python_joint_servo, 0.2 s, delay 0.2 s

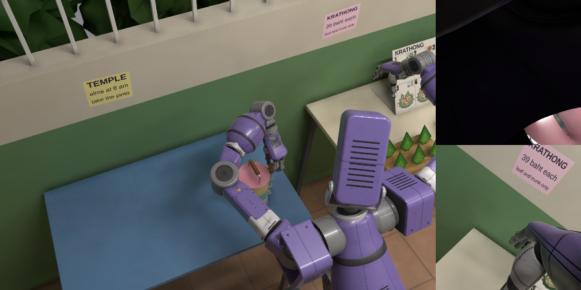R joints 13 114 34 80 108 -67 4, 544 -467 293, 0 0 -100, 100 0 0, 96, tips 15 -12 123, 21 106 124, 4 106 125, -13 107 122. L joints 132 24 -85 80 131 -112 -106, 454 67 182, 0 -1 -100, 99 11 0, 17, tips 17 -30 124, 23 -63 125, 5 -62 125, -10 -43 56. Torso joints 303. Base. Camera -338 601 1502, 57 -23 -79, -40 -92 -2
right.servo_j([0.226, 1.986, 0.593, 1.395, 1.885, -1.166, 0.068])
right.gripper.move(0.096)
right.move_thumb(0.015, -0.012, 0.123)
right.move_index(0.021, 0.106, 0.124)
right.move_middle(0.004, 0.106, 0.125)
right.move_ring(-0.013, 0.107, 0.122)
left.servo_j([2.300, 0.410, -1.482, 1.405, 2.292, -1.957, -1.847])
left.gripper.move(0.017)
left.move_thumb(0.017, -0.030, 0.124)
left.move_index(0.023, -0.063, 0.125)
left.move_middle(0.005, -0.062, 0.125)
left.move_ring(-0.010, -0.043, 0.056)
torso.move(0.303)
base.move(0.000, 0.000, 0.000)

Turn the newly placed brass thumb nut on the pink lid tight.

right.servo_j([0.228, 1.989, 0.595, 1.395, 1.886, -1.168, 0.070])
left.servo_j([2.481, 0.305, -1.752, 1.383, 2.338, -2.010, -2.317])
left.gripper.move(0.002)
left.move_thumb(0.014, -0.060, 0.111)
left.move_index(0.022, -0.045, 0.118)
left.move_middle(0.006, -0.049, 0.120)
left.move_ring(-0.010, -0.042, 0.056)
